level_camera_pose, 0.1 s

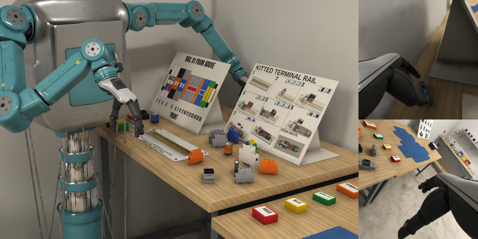R -149 391 1304, 0 100 0, 72 0 -70, 96, tips 15 -12 123, 21 106 124, 4 106 125. L 296 516 1996, -12 91 -39, -96 0 29, 28, tips 15 -17 124, 16 -77 125, 6 -43 74. Base. Camera 1402, 0 27 96, 100 0 0
R463598576500600500572500430096t500500500i500500500m500500500 L574629749488591461404500529028t500500500i500500500m500500500 B500500500

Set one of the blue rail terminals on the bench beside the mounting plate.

L574632749488591461404500529026t500498500i500503500
